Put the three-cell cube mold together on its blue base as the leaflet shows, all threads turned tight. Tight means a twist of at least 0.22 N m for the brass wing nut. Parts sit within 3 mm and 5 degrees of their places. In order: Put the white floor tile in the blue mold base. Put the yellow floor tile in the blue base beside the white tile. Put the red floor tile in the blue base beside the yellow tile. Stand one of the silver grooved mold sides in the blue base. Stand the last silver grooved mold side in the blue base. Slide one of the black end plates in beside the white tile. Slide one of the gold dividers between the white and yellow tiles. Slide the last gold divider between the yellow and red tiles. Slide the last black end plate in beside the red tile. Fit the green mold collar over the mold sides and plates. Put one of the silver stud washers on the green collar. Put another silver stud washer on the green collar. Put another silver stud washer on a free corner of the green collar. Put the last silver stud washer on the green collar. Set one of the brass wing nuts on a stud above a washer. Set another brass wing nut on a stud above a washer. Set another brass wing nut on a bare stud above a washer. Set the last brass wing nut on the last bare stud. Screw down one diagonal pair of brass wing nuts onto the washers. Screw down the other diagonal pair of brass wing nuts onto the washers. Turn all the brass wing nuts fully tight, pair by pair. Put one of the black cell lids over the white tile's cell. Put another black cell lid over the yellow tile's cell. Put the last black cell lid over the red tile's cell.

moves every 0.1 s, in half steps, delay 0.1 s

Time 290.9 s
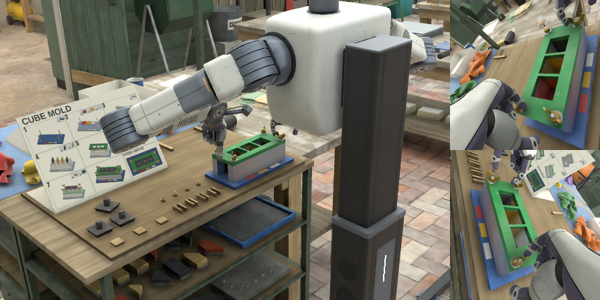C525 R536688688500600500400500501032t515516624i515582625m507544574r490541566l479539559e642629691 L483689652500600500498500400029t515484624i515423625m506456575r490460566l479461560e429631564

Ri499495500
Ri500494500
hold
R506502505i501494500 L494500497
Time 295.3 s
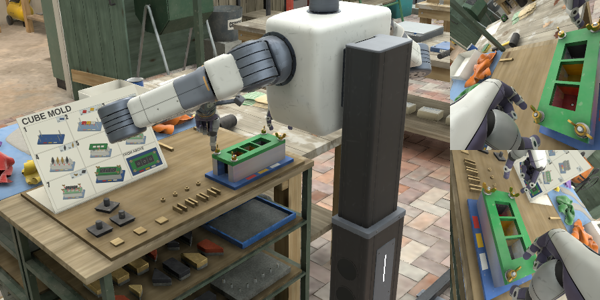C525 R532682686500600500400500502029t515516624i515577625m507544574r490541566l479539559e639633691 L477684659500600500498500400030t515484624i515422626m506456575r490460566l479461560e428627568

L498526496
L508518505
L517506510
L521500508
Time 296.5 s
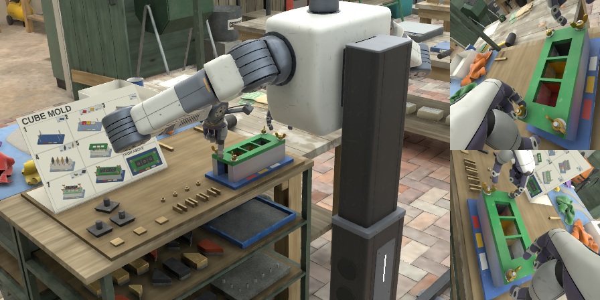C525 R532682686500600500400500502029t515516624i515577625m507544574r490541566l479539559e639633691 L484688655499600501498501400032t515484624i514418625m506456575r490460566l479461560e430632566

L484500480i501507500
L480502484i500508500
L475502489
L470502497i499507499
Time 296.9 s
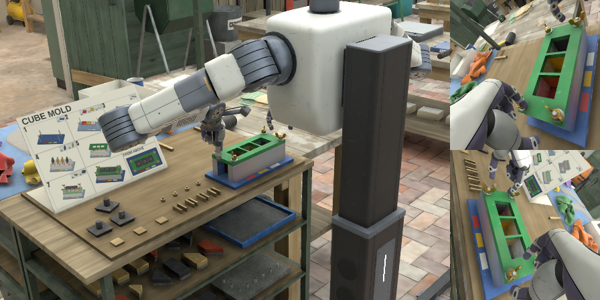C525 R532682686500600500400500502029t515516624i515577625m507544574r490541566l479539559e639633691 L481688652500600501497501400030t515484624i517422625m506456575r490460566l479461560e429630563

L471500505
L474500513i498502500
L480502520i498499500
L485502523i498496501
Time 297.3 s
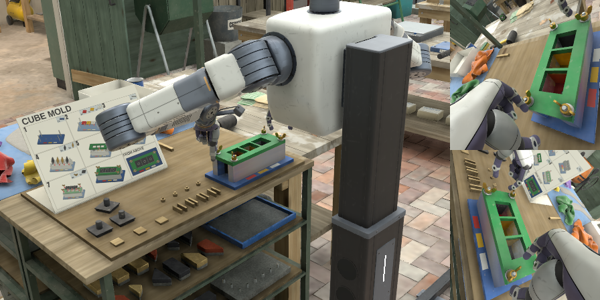C525 R532682686500600500400500502029t515516624i515577625m507544574r490541566l479539559e639633691 L477688653500600501497501400026t515484624i516430625m506456575r490460566l479461560e428628561

L489502525i498494501
L497502526i497492501
L503504525i497489501
L512504521i497486501
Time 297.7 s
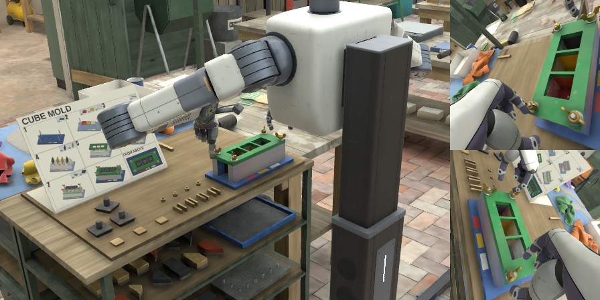C525 R532682686500600501400500502029t515516624i515577625m507544574r490541566l479539559e639633691 L477688657500600501497501400025t515484624i515432625m506456575r490460566l479461560e428629564

L520502516i498486500
R502500502 L525500507i500492500
L527500497
L523500489i501500500
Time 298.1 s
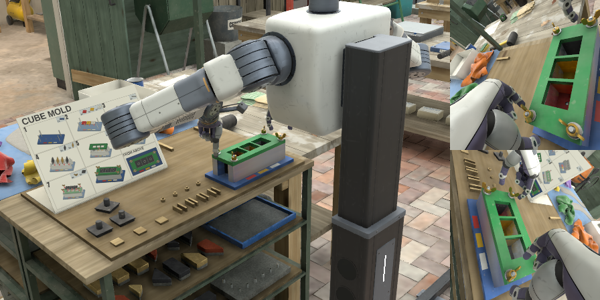C525 R532682686500600500400500502029t515516624i515577625m507544574r490541566l479539559e639633691 L480689659500600500498500400033t515484624i513416625m506456575r490460566l479461560e429631568

L518500484i501503500e500500500
L510500481i501505500
L504500480i501505500
L498500478i501504500
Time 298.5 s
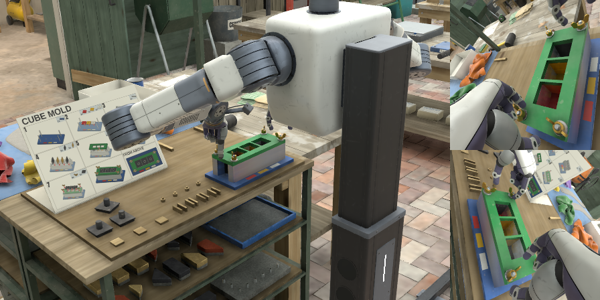C525 R532682686500600500400500502029t515516624i515577625m507544574r490541566l479539559e639633691 L484689656500600501498501400031t515484624i514420625m506456575r490460566l479461560e430631568

L494500477
L488500481
L481502486
L477502491
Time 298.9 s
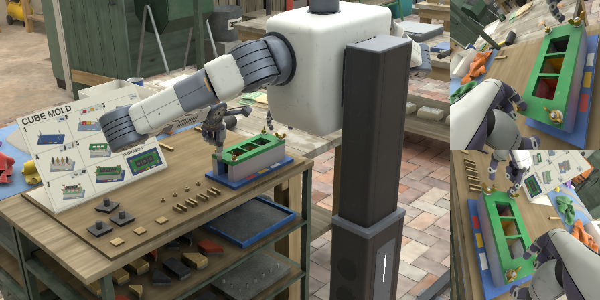C525 R532682686500600500400500502029t515516624i515577625m507544574r490541566l479539559e639633691 L482689652500600501498501400030t515484624i515423625m506456575r490460566l479461560e429631564

L476500497
L475500505
L473500511500498500500
Li498500500
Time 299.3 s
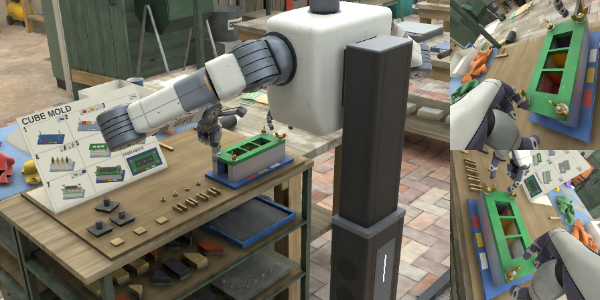C525 R533682686500600500400500502029t515516624i515577625m507544574r490541566l479539559e639633691 L479689652500600500497500400029t515484624i517424625m506456575r490460566l479461560e428629561

L485498506i497498500
L494482503
L497464510
L512464542i498497500
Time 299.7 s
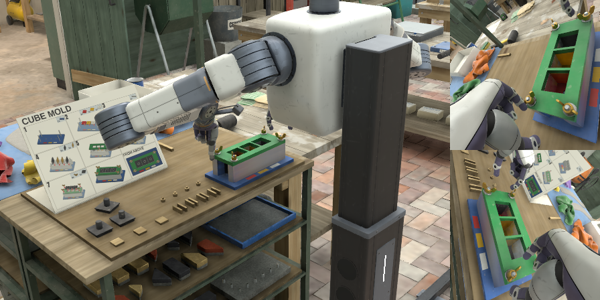C525 R532682686500600500400500502029t515516624i515577625m507544574r490541566l479539559e639633691 L477686652500600501498501400029t515484624i514424625m506456575r490460566l479461560e427628561

L524476571i500499500
L522488559i501500500
L509496527e503496530
hold
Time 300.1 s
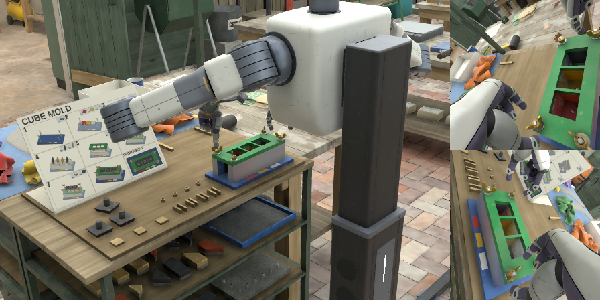C525 R532682687500600500400500502029t515516624i515577625m507544574r490541566l479539559e639633691 L480682663500600500498500400030t515484624i514422625m506456575r490460566l479461560e428628571

hold
hold
hold
L508508487
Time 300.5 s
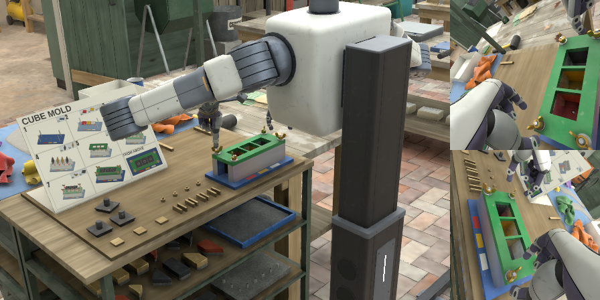C525 R532682686500600500400500502029t515516624i515577625m507544574r490541566l479539559e639633691 L480682662500600501498501400030t515484624i515423625m506456575r490460566l479461560e428627572

L513518473498500500500
L511530475
L505534489
L507526491
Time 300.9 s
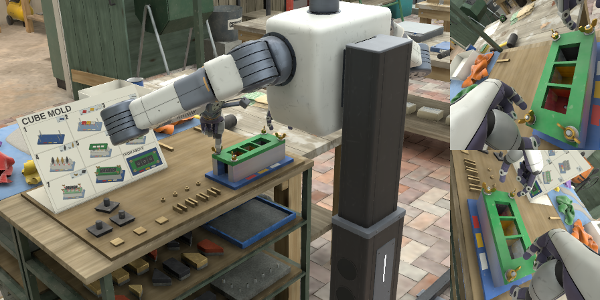C525 R532682686500600500400500502029t515516624i515577625m507544574r490541566l479539559e639633691 L482686659500600500498500400030t515484624i515423625m506456575r490460566l479461560e429629570

L511510487
L512502481
L507500477
L501500474
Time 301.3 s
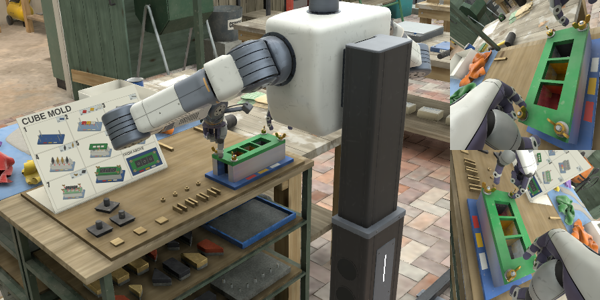C525 R532682686500600500400500502029t515516624i515577625m507544574r490541566l479539559e639633691 L484688656500600500498500400031t515484624i514420626m506456575r490460566l479461560e430631568

L495500475i501505500
L486502478
L480502484i501507499
L475502491i500508499
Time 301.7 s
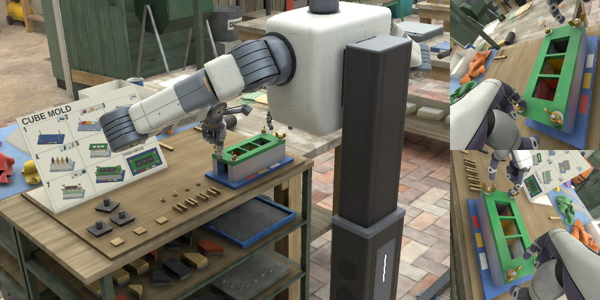C525 R532682686500600500400500502029t515516624i515577625m507544574r490541566l479539559e639633691 L483688652500600500498500400032t515484624i516418626m506456575r490460566l479461560e429631564

L470500499i499508499
L471500507
L472500513
L478502520i498500500
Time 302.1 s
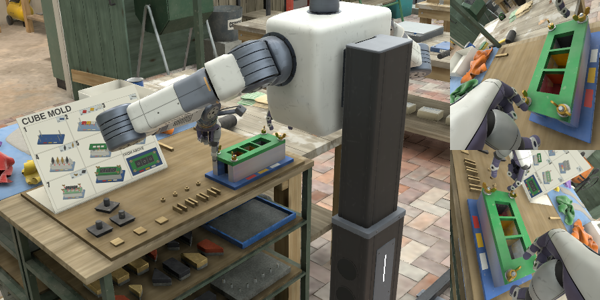C525 R532682686500600500400500502029t515516624i515577625m507544574r490541566l479539559e639633691 L478688652500600500497500400027t515484624i516428625m506456575r490460566l479461560e428629561

L485502523i498497501
L493502525i498495501e499496524
L499502526i498493501
L507502527i498491501
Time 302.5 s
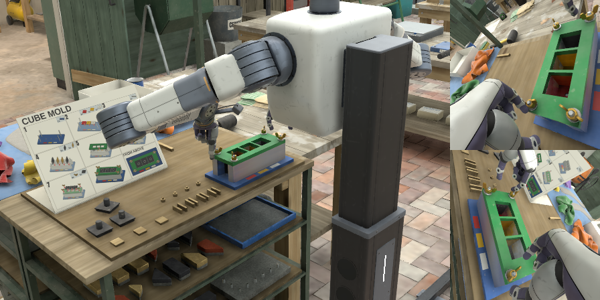C525 R532682686500600500400500502029t515516624i515577625m507544574r490541566l479539559e639633691 L477688655500600500498500400025t515484624i516431625m506456575r490460566l479461560e428628564

L513502524i498487501
L522502517i498484501
L527502509i499486500
L528500499i500493500
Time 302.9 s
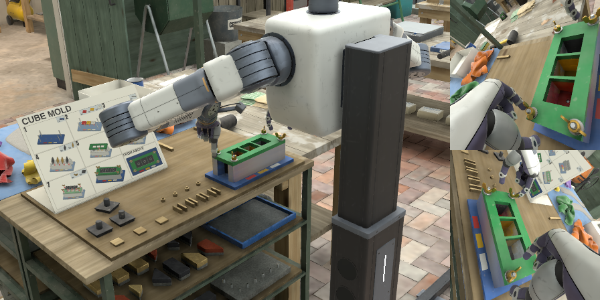C525 R532682686500600500400500502029t515516624i515577625m507544574r490541566l479539559e639633691 L479689659500600500498500400031t515484624i513420626m506456575r490460566l479461560e428629568

L525498491i501498500
Li502502500
L502498496i502504500
L500482500i501506500
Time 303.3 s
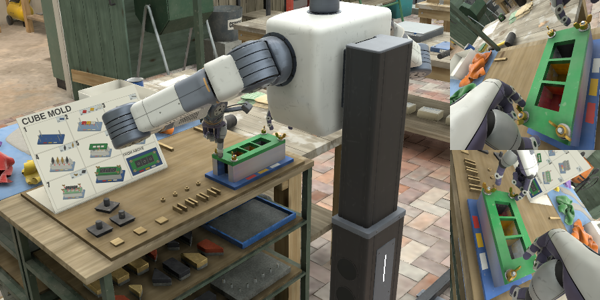C525 R532682686500600500400500502029t515516624i515577625m507544574r490541566l479539559e639633691 L483688658500600500498500400033t515484624i514417625m506456575r490460566l479461560e430631569

L498464504i500505500
L490462519
L480476534
L483490528i500501500
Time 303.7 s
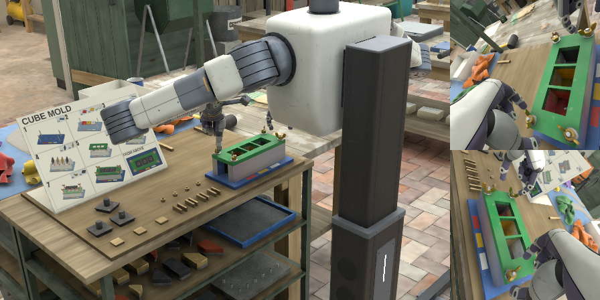C525 R532682686500600500400500502029t515516624i515577625m507544574r490541566l479539559e639633691 L482683660500600500498500400030t515484624i515422625m506456575r490460566l479461560e429629570

L490496515
hold
hold
L502500498
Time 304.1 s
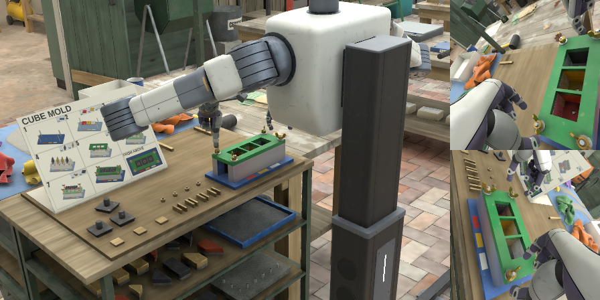C525 R532682686500600500400500502029t515516624i515577625m507544574r490541566l479539559e639633691 L480682663500600500498500400030t515484624i515423625m506456575r490460566l479461560e428627573

hold
hold
L500502498
hold
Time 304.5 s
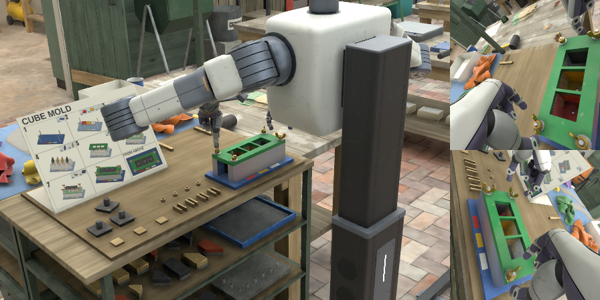C525 R532682686500600500400500502029t515516624i515577625m507544574r490541566l479539559e639633691 L480682663500600500498500400030t515484624i515423625m506456575r490460566l479461560e428627572

hold
hold
R500500500500486500500t500506500i500494500 L500500500500484500500t500494500i500506500
R500502500500470500500t500512500i500488500 L500500502500466500500t500488500i500512500e511518513
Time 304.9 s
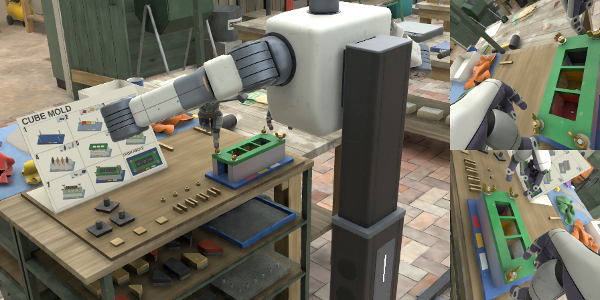C525 R532682686500600500400500501029t515516624i515577625m507544574r490541566l479539559e639633691 L480682662500600500499500400029t515484624i515423625m506456575r490460566l479461560e428628572

R502502500500450500500i500489500 L502502502500442502500i500511500
R502504502498438500500t501505499i501494499 L500504502500428502500t501491498i501510498m500500499r500500499l500499499
R500512502498446500500t502517495i503482494m500500498r500500498l500501498 L500512500502434500500t500498500i500503500m500500499r500499500
R498522500498462500500t500503499i500494499m499500500r500499500l501500500 L498520500502452500500t501491497i502511497m500500499r500500499l500500499e527534525
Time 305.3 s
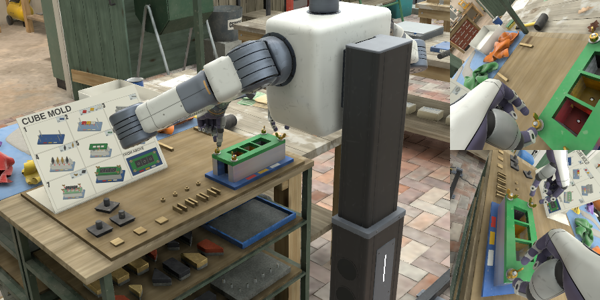C525 R533683686500600500406500467012t515527624i516565625m507544574r490541566l479539559e636630695 L480683662500600500538500407010t515471624i516436625m506456574r490460566l479461559e432634577

R500530498500480500500t501513497i502486496m500500498r500500498l500500499 L498530500500474502500t502479493i503522492m500500497r500500497l500500498e519522514
R500530498t499493503i498509503m500500502r500500501l500500501 L500532500t500497499i500503499m500500501r500501500l500501500e511514505
R500520500l500500501 L500522500t499508503i498489503r500500501l500500501
Rt499491503 L502510500500500500500i498485505
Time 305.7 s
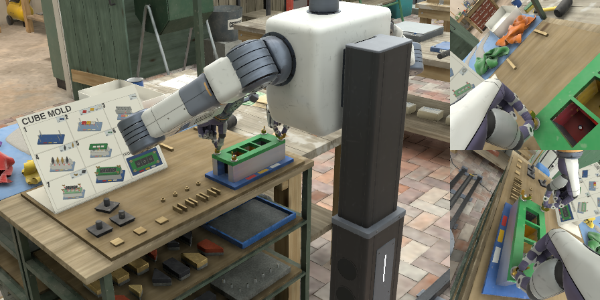C525 R532688686500600500411500455002t515534623i516558624m506543573r490540565l479539559e634633695 L480687663499600500553501415000t516463621i517450621m506456573r490460565l478461558e437639579

R500502502t500496501 Lt499506502i497483505
Rt500499500 Li497481505
L498512502i497480505
Rt500501500 Li497478505
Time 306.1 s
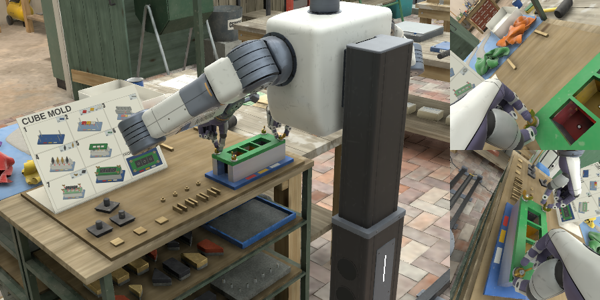C525 R533688686500600500410500455011t515528625i515564625m506544575r490540566l479539559e634633695 L480687662499600501553501415005t515471624i517446622m506456575r490460566l478461559e437640579

Li497477504
R498500504 L500504504i499497500
Li501508499
Li501510499
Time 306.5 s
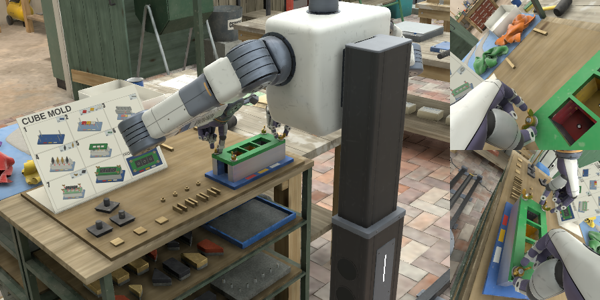C525 R532689687500600500410500455010t515529625i515564625m506544575r490540566l479539559e634633695 L480689663499600500553500415015t515471624i514426627m507456575r490460566l478461559e437640579

R500500500 Li501507499
hold
hold
R500500500500538500500t500505499i500497499 L500500500500536500500t500496500i500505500
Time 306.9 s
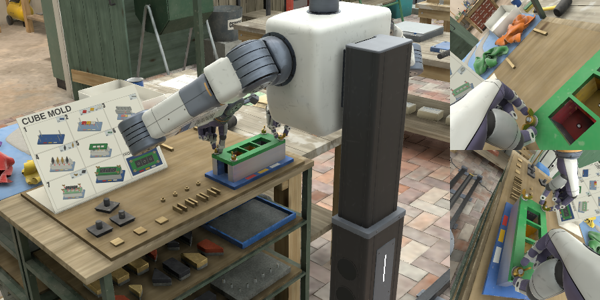C525 R532688686500600500410500455010t515529625i515564625m506544575r490540566l479539559e633633695 L480689663499600500553500415011t515471624i515435625m507456574r490460566l478461559e437640579

R502500500500574500500t500504500i500497500 L500500500500574500500
R500500496500596500500t501512497i502490497m500500499r500500499l500500499e531522459 L498498498500596500500e452430460
R498500496502598500500t503523491i504478491m500500497r500500497l500500498 L500500496498600498500t500495499i501507498m500500499
R498498500500596500500t503522492i503479492l501500497 L502500498498596498500t501490497i503514495m500500497r500500497l501500497
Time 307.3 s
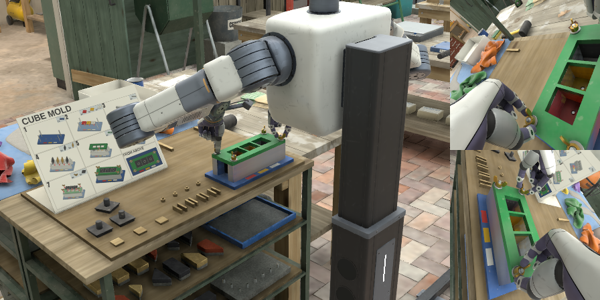C525 R532689686501600500400501502003t513534624i516560624m506544574r490540566l479539559e638634691 L480689662499600500507500400006t515467624i515436626m507456574r490460566l478461559e431633574

R500498500500590500500t504518494i502485495m500500497r500500497 L502500500500592498500t501489496i503515495e470414515
R500500500500584500500t504511496i502489496m500500497r500500497l501501497 L502498498500584498500t501490496i502515495m500500497r500500497
R502502500502578500500t504512495i502488495m500500497r500500497 L500498498500576498500t502487495i502517494m500500497r500500497l501499498
R500502500500572500500t504509497i502492497m500500497r500500497l500500498 L500498500500570498500t502487496i503518494m500500497l501499498
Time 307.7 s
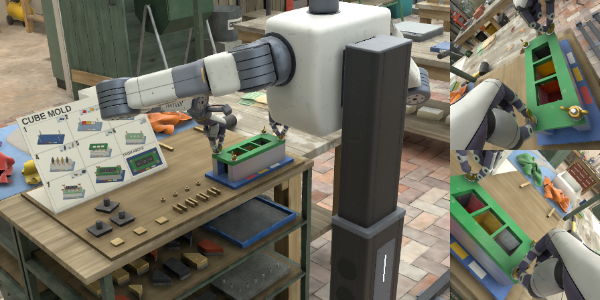C525 R532688686500600500419500559000t513540622i517554623m507544570r490540562l479540555e636650679 L480689662499600499449499414001t515464623i515439625m507456571r490460563l479461557e425616576

R500502500500566498500t503505498i500496498m500500497r500500497l500500498 L500498500500572500500t502489497i503516495m500500497r500500497l500500498
R500502500500560498500t503501500i500499500m500500497l500500498 L500502500500576500500t500494498i502511496m500500497r500500497l500500498
R500502500500556498500t503498500i499501500m500500497r500501498l500501498 L498502498500582498500t500495498i502510496m500500497l500500498
R500502500500558498500t503497501i499502501m500501498l500501499 L498502498498592498500t499497499i501508497m500500497r500499498l500499498
